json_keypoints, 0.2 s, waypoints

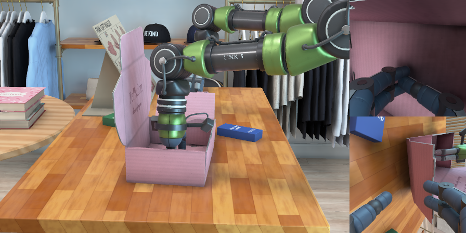R 383 -258 100, 19 79 -58, 6 58 81, 41, tips 0 -30 145, 12 29 147, -12 29 147. L 418 30 15, -5 -50 -87, 10 86 -50, 0, tips 0 -4 140, 12 -5 146, -12 -6 146. Base. Camera 370 1125 422, 4 -96 -27, -100 -5 0
{"right": {"points": [360.4, -353.1, 170.0, 380.8, -275.9, 75.3, 384.5, -240.1, 125.2], "thumb": [0.0, -29.6, 145.5], "index": [11.5, 28.9, 146.7], "middle": [-11.5, 28.9, 147.1]}, "left": {"points": [423.8, 89.3, 118.8, 419.4, 38.4, 9.7, 417.4, 21.2, 19.7], "thumb": [0.0, -3.7, 139.9], "index": [11.5, -5.5, 145.6], "middle": [-11.5, -5.7, 146.1]}, "base": [0.0, 0.0, 0.000]}

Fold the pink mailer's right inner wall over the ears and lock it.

{"right": {"points": [361.2, -344.8, 132.4, 381.7, -266.6, 38.7, 385.4, -231.9, 88.0], "index": [11.5, 29.4, 146.6], "middle": [-11.5, 28.7, 147.1]}, "left": {"points": [422.4, 90.8, 112.1, 417.2, 41.4, 2.4, 415.4, 24.1, 12.2], "thumb": [0.0, -14.0, 133.8], "index": [11.5, 11.0, 137.4], "middle": [-11.5, 14.1, 136.7]}, "base": [-0.2, -0.3, 0.000]}
